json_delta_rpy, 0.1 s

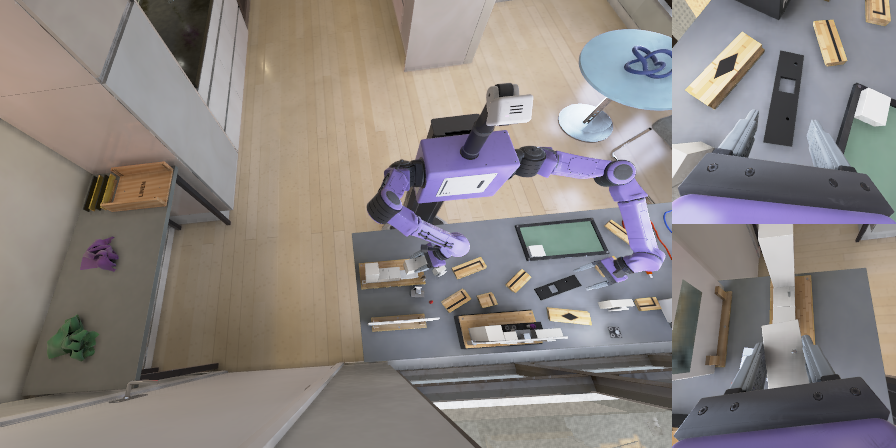R 393 -214 171, 9 -58 -81, -99 -15 0, 49. L 497 486 75, 15 -57 -81, -97 -25 0, 69. Base. Camera 675 -461 1347, -39 -6 -92, 6 99 -9

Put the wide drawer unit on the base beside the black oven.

{"right": {"position": {"x": -0.2, "y": -0.4, "z": -15.0}, "rotation": {"roll": -0.1, "pitch": 0.0, "yaw": -0.8}, "grip": 0.42}}
